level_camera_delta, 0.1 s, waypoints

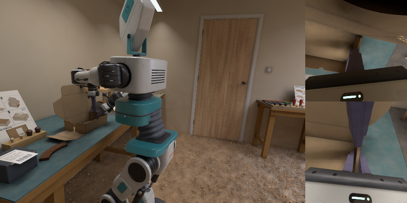R -421 395 1225, -68 70 22, 30 0 95, 15. L -437 343 1227, 3 99 10, -12 -10 99, 0. Base. Camera 434, 1 20 98, 100 -5 0

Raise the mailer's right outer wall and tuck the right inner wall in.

R498502501500500499499 L498521499498500500500 B501500500
